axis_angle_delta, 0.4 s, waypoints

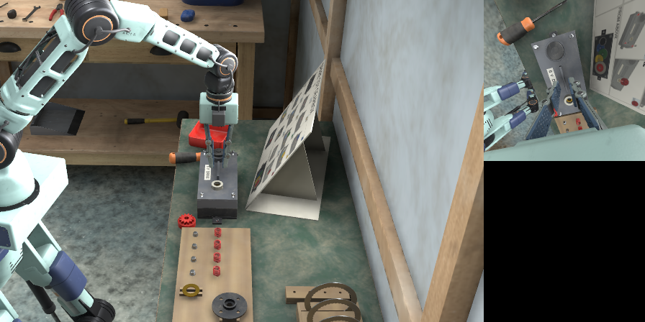R 460 308 112, 0 -1 -100, 97 23 0, 22. Base. Camera 799 -1054 1051, -16 81 -56, 98 22 3

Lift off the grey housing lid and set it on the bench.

position: 0.0 -0.1 -2.5; rotation: -0.30 -0.95 0.07 0.1
base: 0.0 0.0 0.0
